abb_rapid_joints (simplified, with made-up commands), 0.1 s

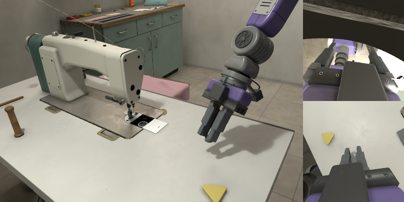R joints -6 -48 -110 143 -8 5 -97, 39 -444 63, 54 -18 -82, -31 -95 0, 19. L joints -36 40 0 89 -18 64 46, 423 -76 254, 0 0 -100, 0 -100 0, 94. Torso joints 202. Camera 479 -249 403, -68 -56 -46, -61 79 -6
T_ROB_R: MoveAbsJ [-6.1,-47.9,-110.3,142.5,-8.5,4.7,-96.9], v10, fine, tool0;
T_ROB_R: g_MoveTo 18.9;
T_ROB_L: MoveAbsJ [-36.0,40.1,0.4,89.4,-18.2,63.9,46.3], v10, fine, tool0;
T_ROB_L: g_MoveTo 94.0;
Set_torso [202.4];

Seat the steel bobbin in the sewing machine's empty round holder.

T_ROB_R: MoveAbsJ [-5.3,-47.3,-108.1,142.8,-4.0,-0.1,-92.0], v150, fine, tool0;
T_ROB_R: g_MoveTo 15.0;
